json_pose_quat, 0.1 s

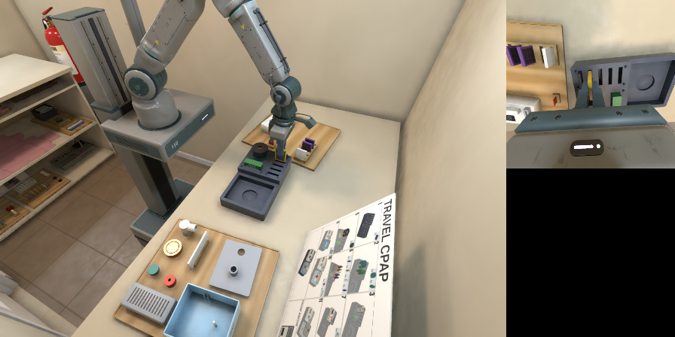R 546 50 112, 0 0 -100, 1 -100 0, 6. Base. Camera 749 -572 679, -32 63 -71, 90 43 -2
{"arm": {"position": [0.546, 0.050, 0.112], "rotation": [0.001, -1.000, -0.003, 0.002], "gripper": 0.006}, "base": [0.000, 0.000, 0.000]}

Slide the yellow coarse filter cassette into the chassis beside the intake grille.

{"arm": {"position": [0.546, 0.050, 0.110], "rotation": [0.001, -1.000, -0.008, 0.001], "gripper": 0.007}}
